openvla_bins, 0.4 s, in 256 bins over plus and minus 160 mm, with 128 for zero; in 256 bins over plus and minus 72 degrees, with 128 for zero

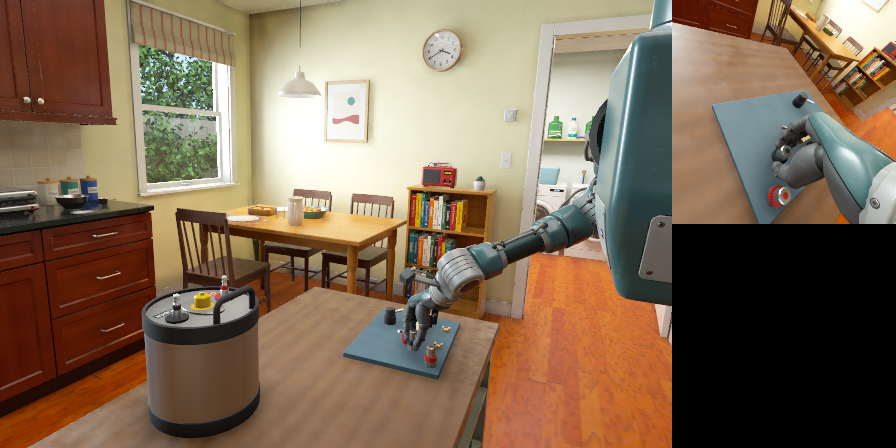R 178 261 974, -16 97 16, -21 -19 96, 18, tips 15 30 124, 24 63 125, 6 63 125, -10 40 64, -21 39 58. Base. Camera 1310, 2 -98 -19

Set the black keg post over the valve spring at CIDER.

96 72 99 128 105 124 8 128 128 128 128 126 127 127 126 127 128 128 125 128 128 127 128 128 128
